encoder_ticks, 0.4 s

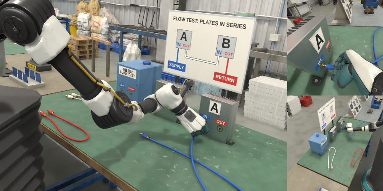R joints 22 31 57 -14 -67 138, 480 -638 852, 58 -26 -78, -58 -79 -17, 0, tips 16 34 107, 19 54 108, 7 45 62, -10 43 56, -22 42 51. Torso joints 399. Base. Camera -581 -549 1347, 94 14 -33, 17 -98 7
2302,2398,2695,1888,1284,3616,0,16,34,107,19,54,108,7,45,62,-10,43,56,-22,42,51,399,0,0,2048

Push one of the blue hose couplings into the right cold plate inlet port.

2327,2393,2658,1884,1292,3603,0,19,43,103,21,46,104,7,45,62,-10,43,56,-21,41,51,399,0,0,2048
